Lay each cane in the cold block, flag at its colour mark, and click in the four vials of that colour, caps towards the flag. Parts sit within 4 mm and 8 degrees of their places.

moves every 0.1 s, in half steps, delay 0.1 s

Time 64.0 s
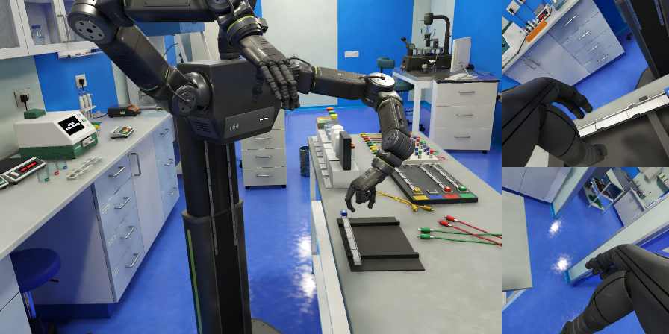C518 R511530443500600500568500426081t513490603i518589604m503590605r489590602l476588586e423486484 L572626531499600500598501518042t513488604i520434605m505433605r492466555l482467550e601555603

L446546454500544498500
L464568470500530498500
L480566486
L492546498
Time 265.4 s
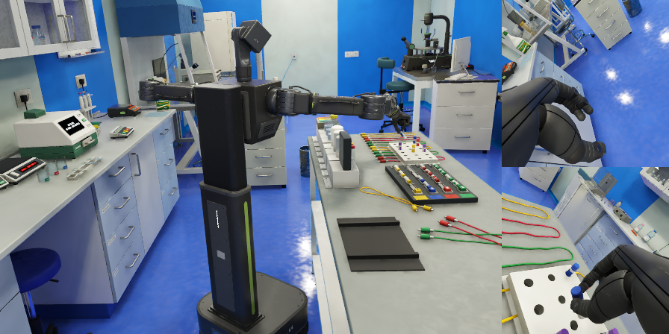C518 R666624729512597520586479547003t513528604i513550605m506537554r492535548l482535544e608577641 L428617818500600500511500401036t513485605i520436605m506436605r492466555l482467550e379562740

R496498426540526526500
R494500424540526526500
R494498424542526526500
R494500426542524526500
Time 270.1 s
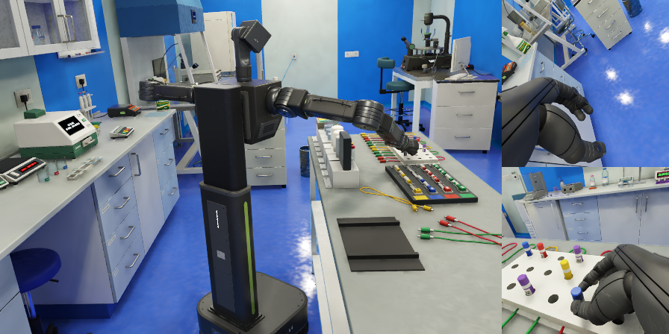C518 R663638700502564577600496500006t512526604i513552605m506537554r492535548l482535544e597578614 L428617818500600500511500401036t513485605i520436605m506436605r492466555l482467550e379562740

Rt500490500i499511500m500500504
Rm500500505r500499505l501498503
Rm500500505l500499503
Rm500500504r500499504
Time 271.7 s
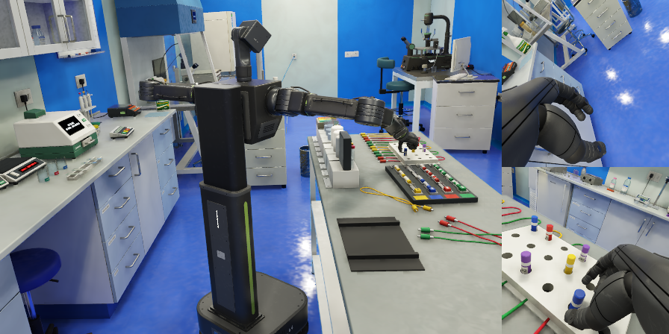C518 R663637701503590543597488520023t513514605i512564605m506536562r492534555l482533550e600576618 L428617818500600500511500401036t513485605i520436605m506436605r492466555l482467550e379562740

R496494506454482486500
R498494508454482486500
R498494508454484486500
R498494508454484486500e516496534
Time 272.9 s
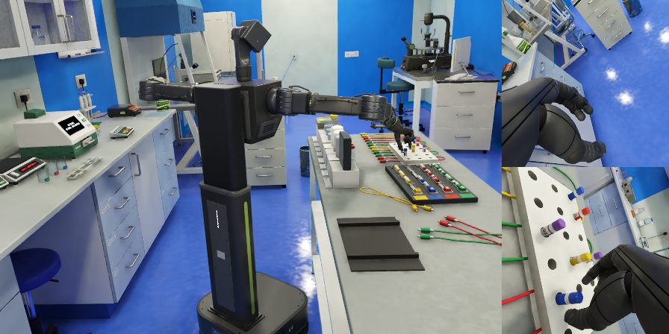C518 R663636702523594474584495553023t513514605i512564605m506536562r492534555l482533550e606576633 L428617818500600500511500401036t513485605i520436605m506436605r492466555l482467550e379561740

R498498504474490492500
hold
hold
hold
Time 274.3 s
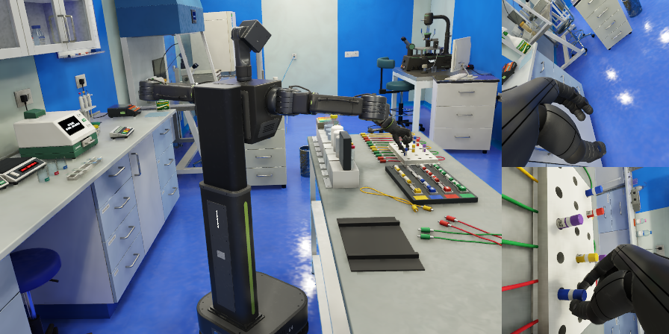C518 R663638702530587460581500559003t513528604i513551605m505536561r492534555l482533550e607577638 L428617818500600500511500401036t513485605i520436605m506436605r492466555l482467550e379561740

Rt501506498i501494498m500500498r500500498l500500498
hold
R500500498t501507498i501494498
Rm500500497r500500498l501500498
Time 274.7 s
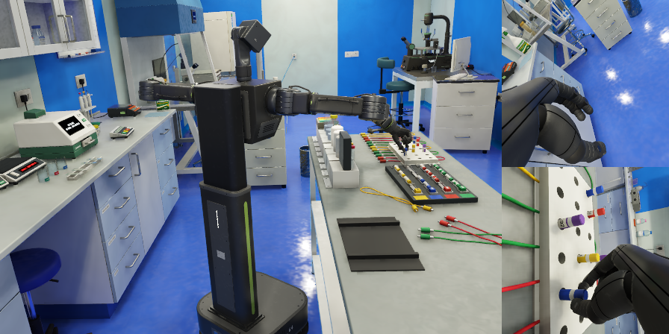C518 R663638702530587460581500559003t512528604i513550605m505536560r492534553l482533548e607577638 L428617818500600500511500401036t513485605i520436605m506436605r492466555l482467550e379561740

Rr500500498
R500496498m500500497r500500498l501500498
R500474498
R500448496502502500500m500500497r500500498l500501498
R498420486512506504500
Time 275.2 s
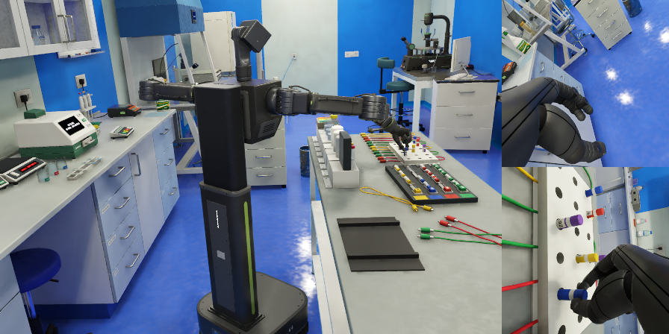C518 R663636702529587460581500559003t513528604i513550605m505537556r492534551l483533545e607576637 L428617818500600500511500401036t513485605i520436605m506436605r492466555l482467550e379561740

R494406472522514506500
R490422450532520510500
R486444430538524512500m500501499r499501499l500501499
R484472414542524514500
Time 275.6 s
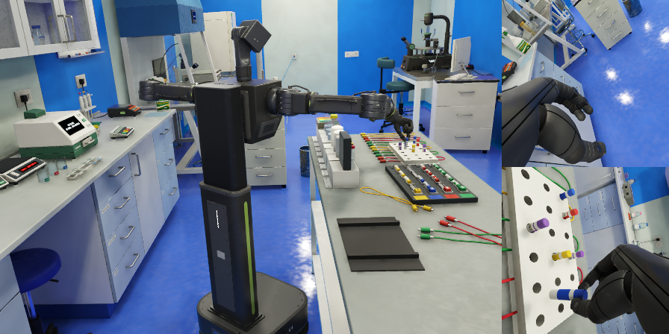C518 R661624697523593470585496552003t513528604i513550605m505537554r492534549l482534544e605573628 L428617818500600500511500401036t513485605i520436605m506436605r492466555l482467550e379561740

R484488408544526514500
R482496406546526514500
R482500404546526514500
R480500404546526514500
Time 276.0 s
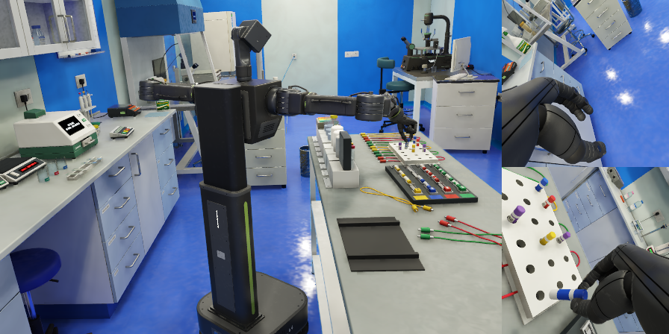C518 R659623684513599490592492538003t513528604i513550605m506538554r491535549l482535544e597571612 L428617818500600500511500401036t513485605i520436605m506436605r492466555l482467550e379561740

R480502404546526514500e428494412 Le500498500
R480502404544528514500
R480504404544528514500
R480504404544526514500
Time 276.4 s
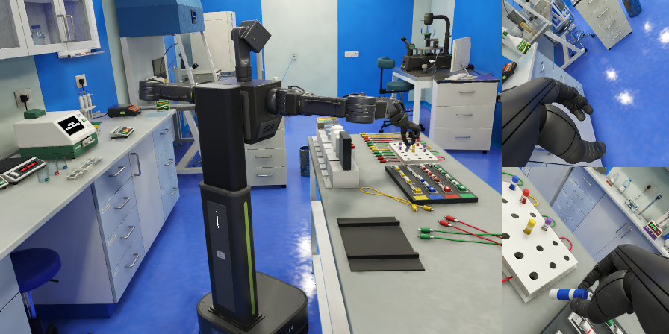C518 R656623670506599513597491523003t513528604i513550605m506538554r491535549l482535544e585570599 L428617818500600500511500401036t513485605i520436605m506436605r492466555l482467550e379561740

R480506404546526514500
R480508404546526514500e420500442
R482514408544526514500e426504450
R484534422540524514500
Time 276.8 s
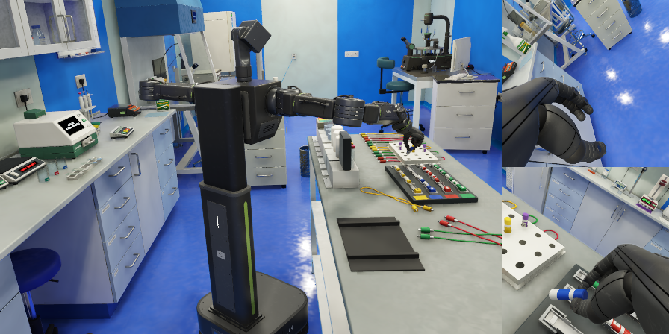C518 R653624656502594535600495507003t513528604i513550605m506538554r491535549l482535544e573569590 L428617817500600500511500401036t513485605i520436605m506436605r492466555l482467550e379561740

R488556442536522512500
R492566464
R496564482514508504500
R498556492t502507499i501494499r500501499
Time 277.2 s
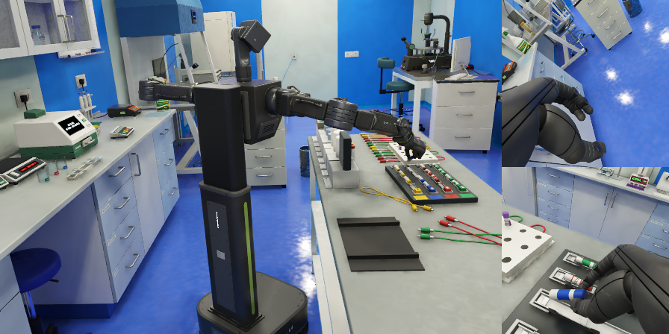C518 R651633649501587549600500498003t513528604i513550605m506538554r491535549l482535544e569570588 L428617817500600500511500401036t513485605i520436605m506436605r492466555l482467550e379561740

R500548498
R500540498
R500532500
hold
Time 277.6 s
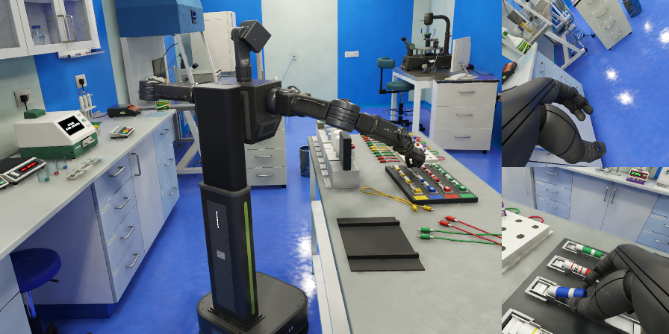C518 R651639649501586550600500497003t514529604i513551605m506538554r491535548l482535544e571571589 L428617817500600500511500401036t513485605i520436605m506436605r492466555l482467550e379561740

R500510500
hold
hold
hold
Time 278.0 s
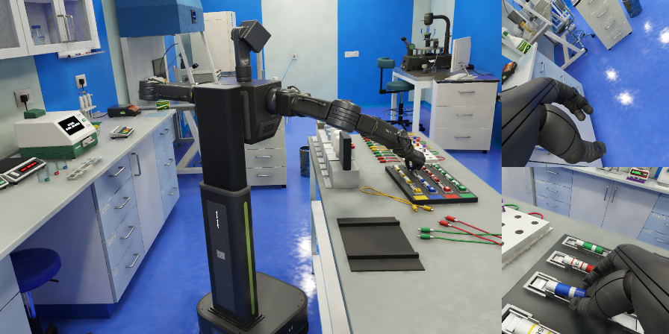C518 R651641649501587550600500497003t514529604i513551605m506538554r491535548l482535544e572572589 L428617817500600500511500401036t513485605i520436605m506436605r492466555l482467550e379561740

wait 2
R500502502
hold
Rt500505498i501493497
hold
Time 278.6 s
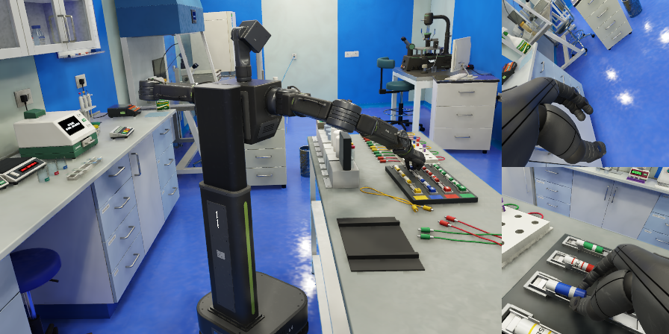C518 R651641649501587550600500497003t514529604i513551605m506538554r491535548l482535544e572572589 L428617817500600500511500401036t513485605i520436605m506436605r492466555l482467550e379561740

hold
hold
hold
R500502500t500503499i500497499
Rt500501500i500500501
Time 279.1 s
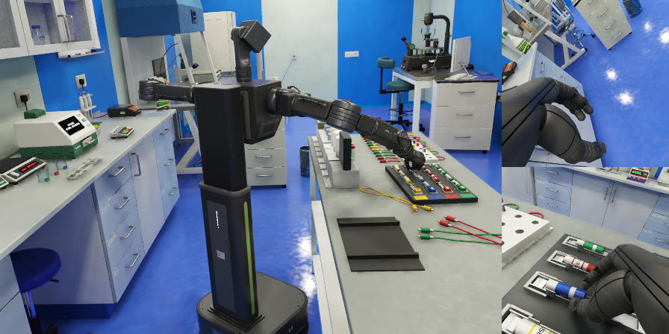C518 R651641649501587550600500497003t514528604i513550605m506538554r491535548l482535544e572572589 L428617817500600500511500401036t513485605i520436605m506436605r492466555l482467550e379561740

Rt500499500i500501500
R500498502t500498500i500501500
R500488504t500497500i500502499
R500478506t500498500
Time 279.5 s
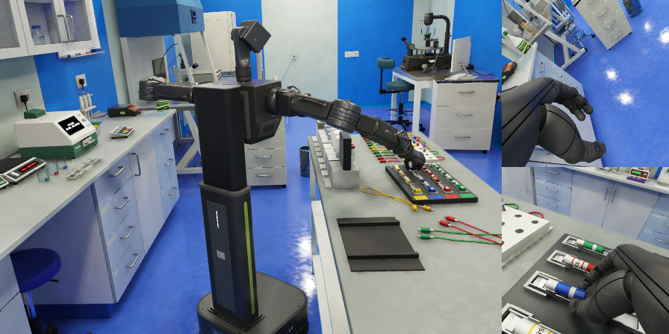C518 R651641649501587550600500497006t514526604i513552605m506538554r491535548l482535544e572572589 L428617817500600500511500401036t513485605i520436605m506436605r492466555l482467550e379561740

R500478506t500498500m500500501r500500501l500500501
Rt499499500i499502501m500498503
Rt499499500m500499503r500499505l500499504
Rt499499500m500498504
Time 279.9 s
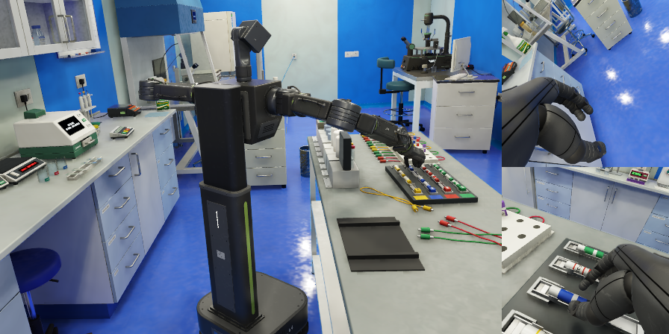C518 R651638650501587550600500497009t513524604i513555605m506536556r491535550l482534545e571571589 L428617817500600500511500401036t513485605i520436605m506436605r492466555l482467550e379561740

Ri500501500m500500506
Rr500500502l500500501
Rt499502500i500497500r500499503l501499503
R500500504498500500500t500505500i501495500
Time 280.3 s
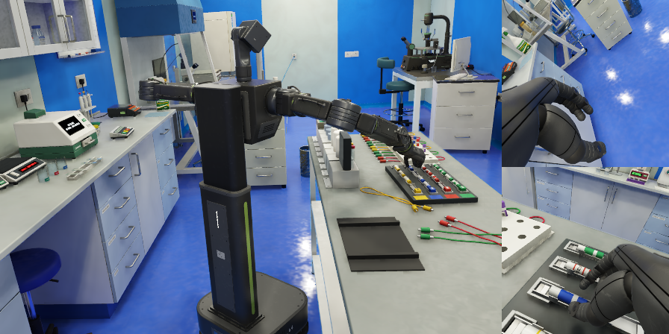C518 R651638650501587550600500497009t513524604i513555605m506536562r492534554l482533548e571571589 L428617817500600500511500401036t513485605i520436605m506436605r492466555l482467550e379561740

R500498510494500500500i500495500
R500498514492500500500t500504500i500495500
R500498516490500500500t500504500i500495500
R500500514490500500500t500504500i501495500
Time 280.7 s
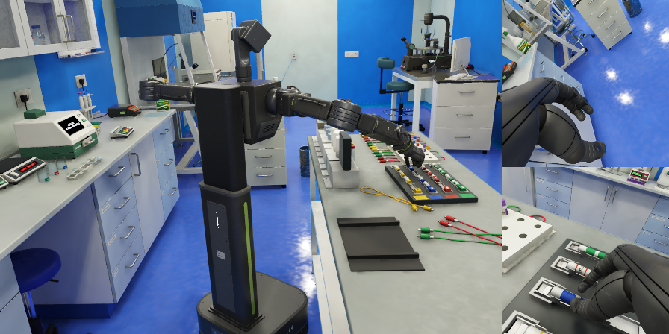C518 R651638651501588548600500497002t513528604i513550606m506536562r492533556l482533550e572572589 L428617817500600500511500401036t513485605i520436605m506436605r492466555l482467550e379561740

R500502514492500500500t500504500i501494500
R500502510492500500500t500504500i501495499
R500504510t500504500
R500506506496500500500t500504500
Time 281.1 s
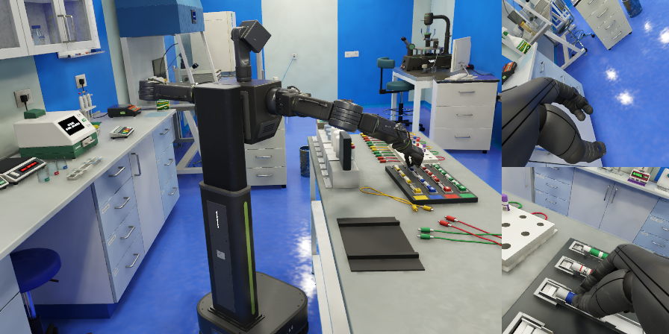C518 R652639653501590543600500497000t513533605i514543605m506536562r492533556l482533550e574572590 L428617817500600500511500401036t513485605i520436605m506436605r492466555l482467550e379561740

R500510504t500503499i500496499l500500499
R498512502t500504498i500495498m500500498r500500498l500500498
R498516500t500505498i501492498
R498522500t501509496i502489496m500500497r500500497l501500498
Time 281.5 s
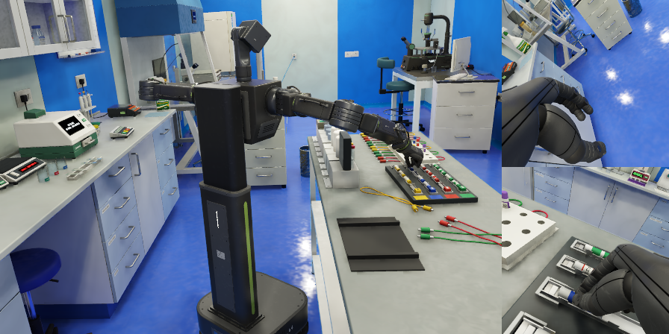C518 R651640654501590543600500497000t513534604i514544605m506536560r492533554l482533549e574572591 L428617817500600500511500401036t513485605i520436605m506436605r492466555l482467550e379561740

R500526500t501510497i502488496m500500497l501500498
R500526500r500500498
Rt500507498i501493498m500500497r500500498l500500498
hold
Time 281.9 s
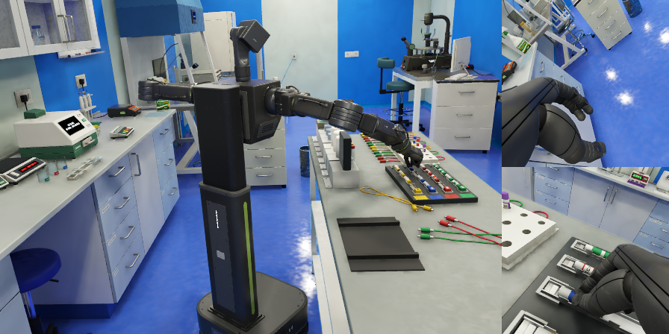C518 R651640654502590543600499497000t513534604i514542605m506536557r492533552l483533547e575572591 L427617817500600500511500401036t513485605i520436605m506436605r492466555l482467550e379561740

Rt500509497i501491497m500500498r500500498l500501498
Rt500507497i501493497m500501499r500501498
Rt500508497i501492497r500501499
Rt500509497i502490496m500501499r500501499l500501499
R502528500t500510496i502489495r500501499e502512502
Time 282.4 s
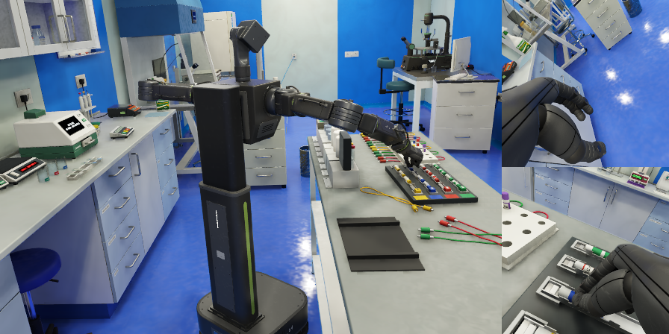C518 R651640654503590543600498497000t513534604i514543605m506537555r492534550l482534545e575573591 L427617817500600500511500401036t513485605i520436605m506436605r492466555l482467550e379561740

R502530500e502512502
Rm500500498r500501498l500501499e506508504
hold
hold
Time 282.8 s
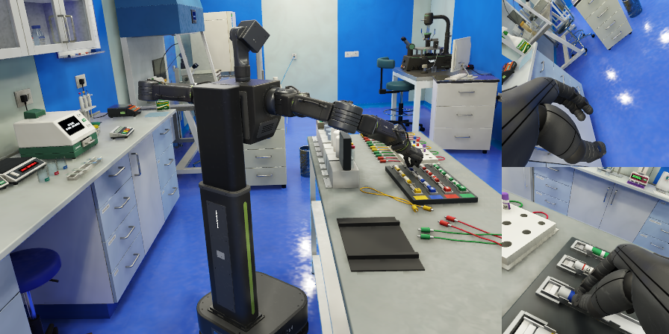C518 R651640654503590543600498497000t514533604i514544605m506537554r492535548l482535544e574573591 L427617817500600500511500401036t513485605i520436605m506436605r492466555l482467550e379561740

hold
hold
R502488502496498502500t500510497i502489496r499501500
R504452510492494500500t500504499i501496499m500500502r500500501l500499501
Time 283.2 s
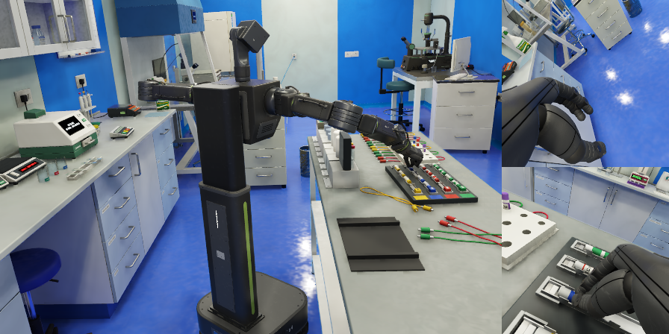C518 R651640654502590543600499498000t514533604i514544605m506537553r492535547l482535543e574573591 L427617817500600500511500401036t513485605i520436605m506436605r492466555l482467550e379561740

R512432532484484492500t499491500i499510500m500499506r500499503l501498504
R520426556478476484500t499482500i498520500m500498507r500498507l501498506
R524446578472468478500t499482501i498520500m500499507l500499505
R530468592470466476500m500499503
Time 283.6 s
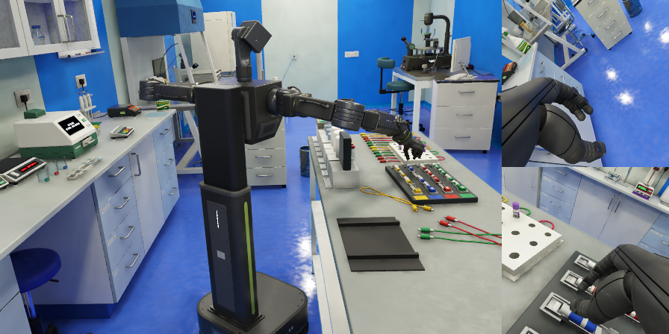C518 R654631660504594534599493508015t512520604i513559605m506536560r492534553l482533549e577571593 L428617817500600500511500401036t513485605i520436605m506436605r492466555l482467550e379561740

R536486600468464474500m500500502r500500502
R538494602468464474500m500501501
R538496602468464474500
R536496602468464474500
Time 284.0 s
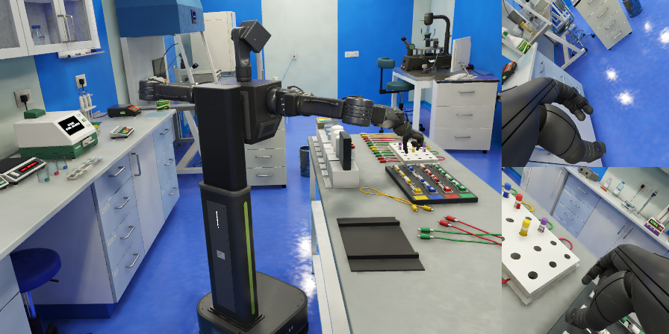C518 R660629675511598519594483529023t512515605i512564605m506536562r492534555l482533550e588571602 L428617818500600500511500401036t513485605i520436605m506436605r492466555l482467550e379561740

R534496602470464474500
R534496602470464474500
R534496602470464474500
R534498602468464474500e554500588
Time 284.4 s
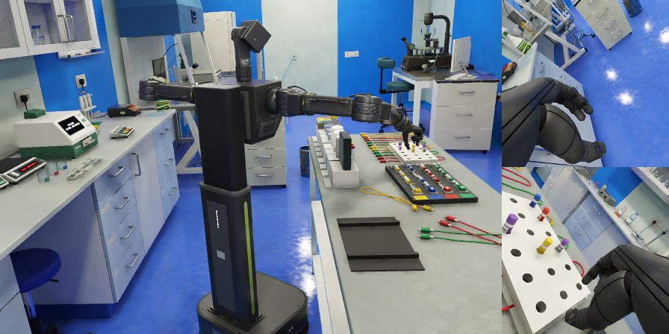C518 R666629690522597506584478549023t512515605i512564605m506536562r492534555l482533550e598572614 L428617818500600500511500401036t513485605i520436605m506436605r492466555l482467550e379561740

R534496602468464474500e550496592 Le500504500
R534496600468464474500
R534496600468464474500
R534496598468464474500
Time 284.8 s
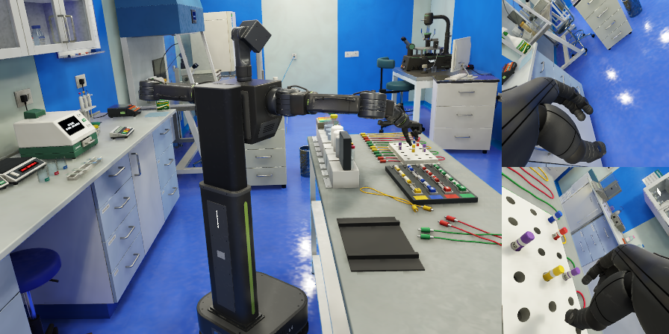C518 R672628705535594495570478568023t512515605i512564605m506536562r492534555l482533550e605572628 L428617818499600500511500401036t513485605i520436605m506436605r492466555l482467550e379562740

R534498598470464474500
R534498598470464474500
R532498598470464474500
R532498598468464474500
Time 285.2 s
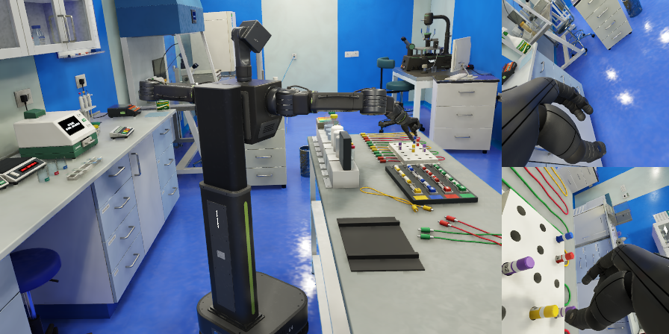C518 R678628720548587488553482583023t512515605i512564605m506536562r492534555l482533550e609572643 L428617818499600500511500401036t513485605i520436605m506436605r492466555l482467550e379562740

R534498598468464474500e508496614
R534498598468464474500e502496620
R534498598470464474500e494500622
R534502594470466474500e486506628
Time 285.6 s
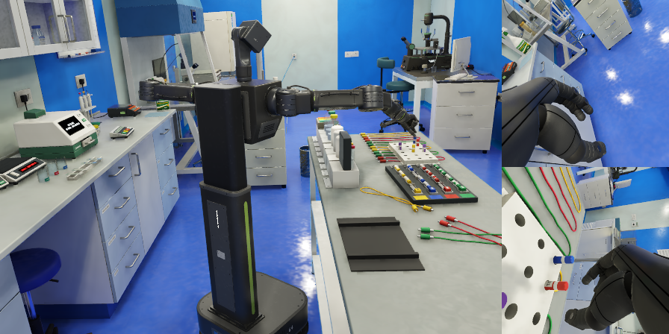C518 R683628735562577484534492594023t512515605i512564605m506536562r492534555l482533550e610571661 L428617818500600500511500401036t513485605i520436605m506436605r492466555l482467550e379562740

R530518582476472478500e480526620
R524534566484480484500e474536608
R514532542492488490500e478534572
Re488526542
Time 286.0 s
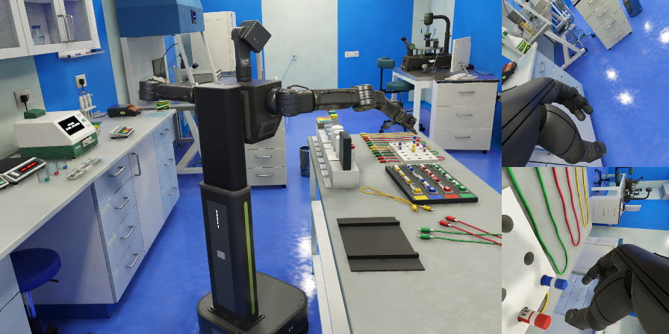C518 R687631746570569485522500598023t512515605i512564605m506536562r492534555l482533550e608574675 L428617818500600500511500401036t513485605i520436605m506436605r492466555l482467550e379562740

hold
R500502500
hold
hold
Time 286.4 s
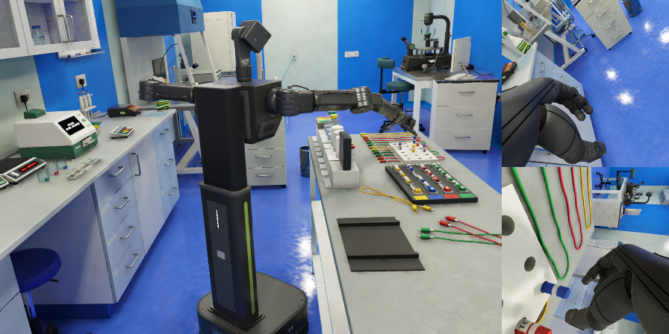C518 R688632748572568485520500598023t512515605i512564605m506536562r492534555l482533550e606577680 L428617818500600500511500401036t513485605i520436605m506436605r492466555l482467550e379562739

hold
hold
hold
R498500494
R496500492
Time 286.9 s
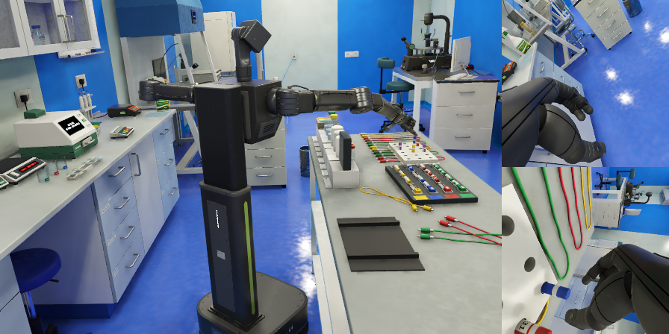C518 R688633748572568485520500598023t512515605i512564605m506536562r492534555l482533550e606577680 L428617818500600500511500401036t513485605i520436605m506436605r492466555l482467550e379562739

hold
hold
hold
hold
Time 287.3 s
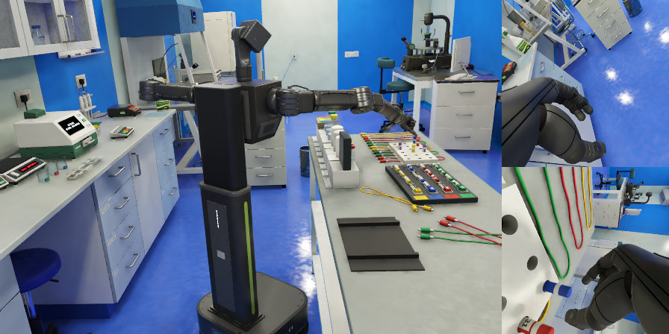C518 R688633747572568485520500598023t512515605i512564605m506536562r492534555l482533550e606576679 L428617818500600500511500401036t513485605i520436605m506436605r492466555l482467550e379562739

R500512500t500504500i500498500
R500524500t500510500i500492500
R500532500t501514499i501488500
R500530500t501512499i501488500
R500520498t500505500i500494500
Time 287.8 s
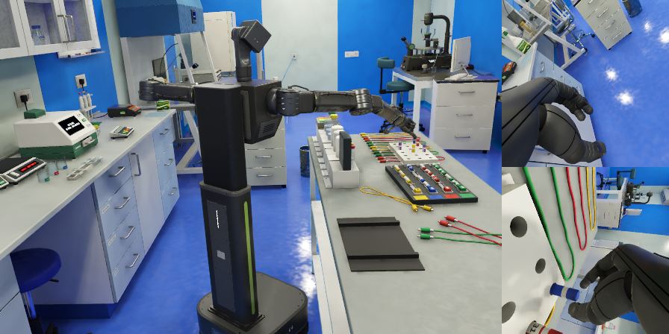C518 R688637748572568485520500598005t513527604i513553606m506536562r492534555l482533550e605579681 L428617818500600500511500401036t513485605i520436605m506436605r492466555l482467550e379562740

Rt500503500i500495500
Rt501502499i500496499
Rt502506497i501493497m500500498r500500498l501500498
Rm500500497
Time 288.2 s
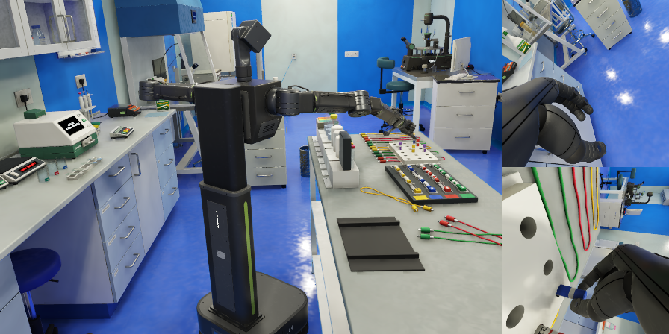C518 R688638748572568485520500598003t512528604i513551606m506537562r492534555l482533549e605580681 L428617818500600500511500401036t513485605i520436605m506436605r492466555l482467550e379562740

Rt501509498i501493498r500500497
Rm500500497l500500498
Rr500500498
R498496496t502508498m500500497r500500498l500500498
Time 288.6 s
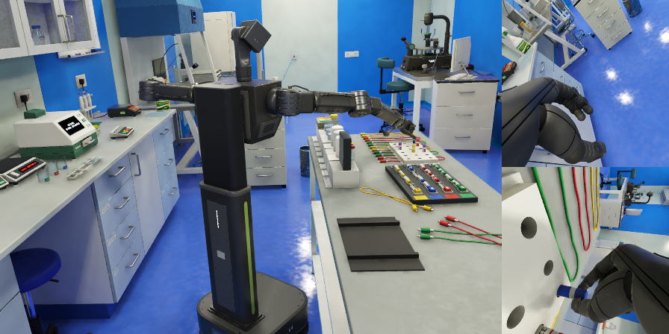C518 R688638748572568485520500598002t512529604i513550605m506537558r492533552l482533547e605581682 L428617818500600500511500401036t513485605i520436605m506436605r492466555l482467550e379562740

R498476498
R498448494502502502500i501492498m500500497r500500498l500501498
R494418482506508504500
R488402462512516510500
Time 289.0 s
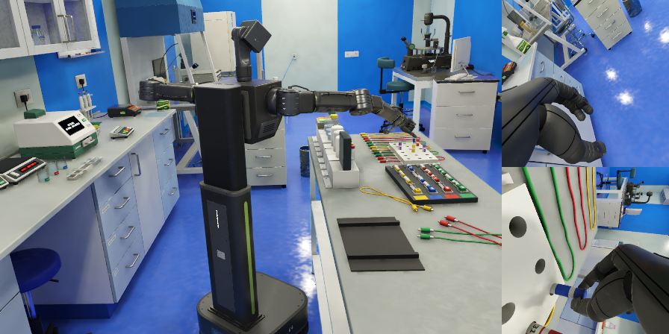C518 R688633747571569485521499598002t512529604i513550606m506537555r492533550l482534545e606577678 L428617818500600500511500401036t513485605i520436605m506436605r492466555l482467550e379562739

R478416432518526514500e524438400
R470444404524532518500m500501499r500501499e520454378
R464472384526536520500e514472368
R462490374528538522500e504484364
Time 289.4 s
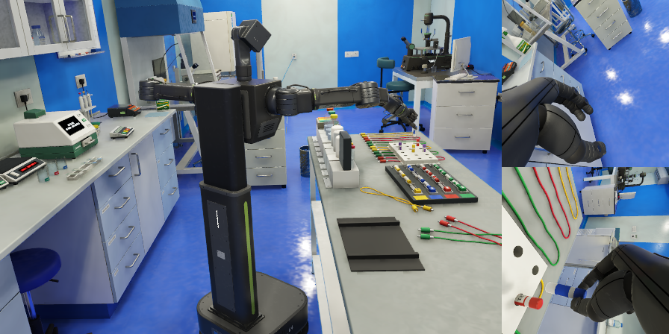C518 R685623738564575483533493594002t512529604i513550606m506537554r492534549l482534544e609570667 L428617818500600500511500401036t513485605i520436605m506436605r492466555l482467550e379561739

R460496372528540522500
R460498370528540522500
R458500370528540522500t502507498r500501499
R460500370528540522500
